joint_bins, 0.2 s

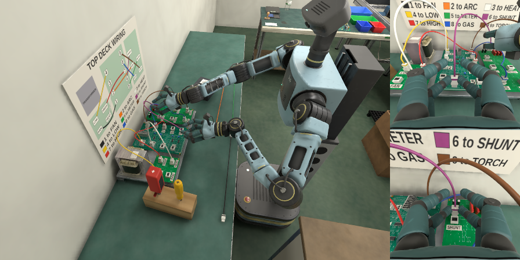R joints 65 -9 -65 53 -3 -60 153, 714 70 122, 90 2 -44, 5 -100 5, 18, tips 19 -17 131, 19 17 131, -19 12 130, -19 -12 130. L joints 21 62 -45 136 -14 -63 168, 527 220 134, 97 1 -26, 1 -100 1, 21, tips 19 17 131, 19 -20 131, -19 -13 130, -19 11 130. Torso joints 663. Base. Camera 371 840 822, 13 -67 -73, -98 -18 0

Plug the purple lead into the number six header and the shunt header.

128 127 129 125 128 130 127 40 128 128 128 128 128 128 128 128 128 128 128 128 128 128 128 128 128 128 128 47 128 128 128 128 128 128 128 128 128 128 128 128 128 128 128 128
